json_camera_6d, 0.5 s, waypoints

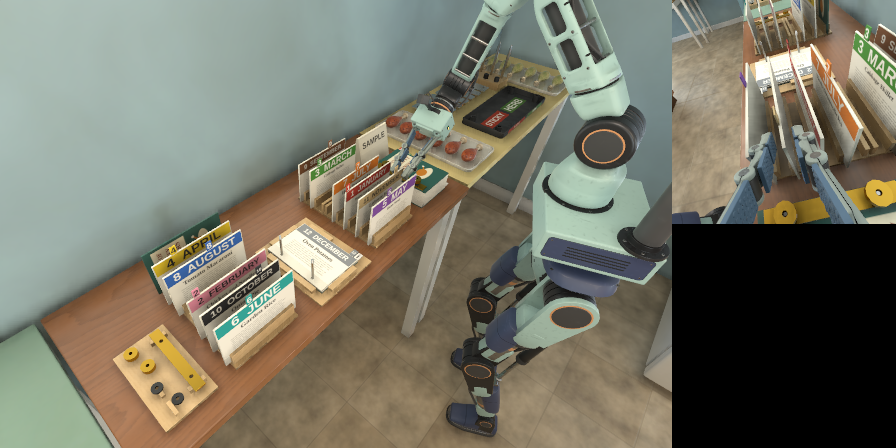R 179 -150 1053, -54 84 -1, -74 -48 47, 24. Base. Camera 744, 2 -72 -69
{"arm": {"position": [0.179, -0.150, 1.053], "rotation": [-0.396, -0.262, -0.880, -0.740, -0.476, 0.475], "gripper": 0.024}, "base": [0.000, 0.000, 0.000]}

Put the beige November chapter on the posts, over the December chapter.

{"arm": {"position": [0.180, -0.150, 1.054], "rotation": [-0.394, -0.259, -0.882, -0.740, -0.480, 0.471], "gripper": 0.001}, "base": [0.000, 0.000, 0.000]}
